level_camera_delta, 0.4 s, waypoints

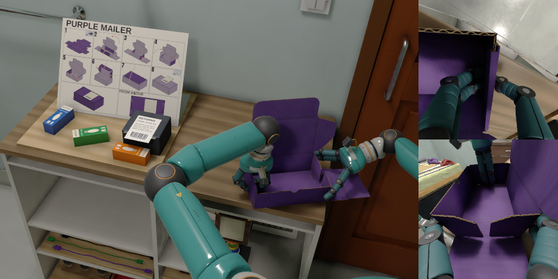R 341 953 984, -89 40 -21, -23 1 97, 126, tips 0 -85 140, 12 81 143, -12 72 145. L 150 970 947, -7 99 13, -98 -5 -18, 0, tips 0 8 142, 12 -10 144, -12 -10 144. Base. Camera 995, 2 64 76, 100 -4 0

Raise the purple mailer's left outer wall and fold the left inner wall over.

R500500500t500510505i500493503m500492503 L494498501505502496499t500494497i500505498m500505498 B500500500
